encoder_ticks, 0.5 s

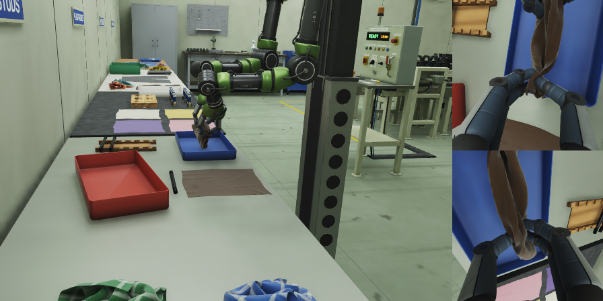R joints -25 1 89 8 -110 24, 441 -57 932, 33 1 -94, 94 5 33, 0, tips 0 -13 143, 12 -1 143, -12 -2 146. L joints -8 -2 89 28 -106 3, 440 64 929, 29 -44 -85, -96 -10 -28, 0, tips 0 17 143, 12 5 144, -12 6 144. Torso joints 832. Base. Camera 662 1591 1316, -20 -94 -29, -98 19 4
1759,2064,3065,2140,797,2324,0,0,-13,143,12,-1,143,-12,-2,146,1959,2025,3056,2366,839,2087,0,0,17,143,12,5,144,-12,6,144,832,0,0,2048

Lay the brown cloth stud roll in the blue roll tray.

1757,2065,3067,2140,794,2326,0,0,2,135,12,-10,138,-12,-15,138,1961,2024,3056,2366,838,2084,0,0,3,136,12,16,137,-12,16,138,832,-3,-26,2048
